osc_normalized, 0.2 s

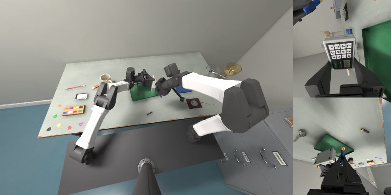R 359 -174 147, 36 44 -82, -69 72 8, 8. L 502 -154 103, -1 -99 -11, 10 10 -99, 65. Camera 20 -12 729, 49 -9 -87, -18 -98 0

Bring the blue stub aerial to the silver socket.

[0.091, 0.002, 0.185, 0.256, -0.224, -0.014, 1.00, -0.045, -0.036, -0.001, 0.022, 0.019, 0.034, -0.45]
